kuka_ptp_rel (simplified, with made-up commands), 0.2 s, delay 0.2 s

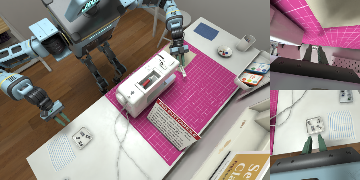R joints 123 112 -100 135 -116 46 -151, 407 -474 106, 65 2 -76, 4 -100 1, 21. L joints 83 72 -62 112 63 -31 15, 596 313 89, 71 -40 -57, 50 87 1, 20. Torso joints 319. Base. Camera 813 -280 896, -33 26 -91, 67 74 -3

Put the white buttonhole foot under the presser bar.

L: PTP_REL {A1 -4.51, A2 -3.18, A3 3.15, A4 8.59, A5 -16.03, A6 -13.65, A7 16.99}
L: GRIP(0.3)
